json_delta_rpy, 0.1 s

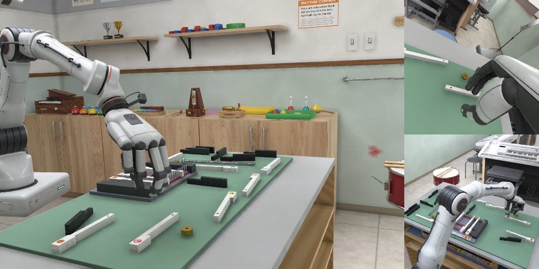R 689 -337 107, 0 0 -100, 83 -55 0, 35, tips 21 38 177, 33 95 178, 9 95 178, -14 58 94, -30 56 84. Base. Camera 999 -1211 387, -19 97 -17, 98 18 -4

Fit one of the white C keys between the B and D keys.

{"arm": {"position": {"x": 7.3, "y": -13.6, "z": -0.3}, "rotation": {"roll": -0.1, "pitch": 0.2, "yaw": 4.2}}}
